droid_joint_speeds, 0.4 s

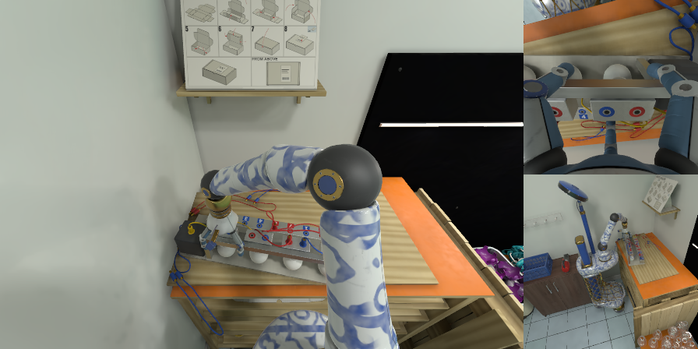R joints -4 29 42 106 -24 53 8, 411 268 999, 1 0 -100, 65 76 1, 113, tips 0 -65 146, 56 32 146, -56 33 147. Torso joints 573. Base. Head 0 40. Camera 25 151 1607, 76 0 -64, 0 -100 0

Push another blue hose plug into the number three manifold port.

[0.00, 0.01, -0.01, 0.01, -0.01, -0.02, 0.00, 0.27, 0.000, 0.020, 0.001, -0.014, -0.009, 0.000, 0.013, -0.005, 0.001, 0.000, 0.000, 0.000, 0.000, 0.00, 0.00]
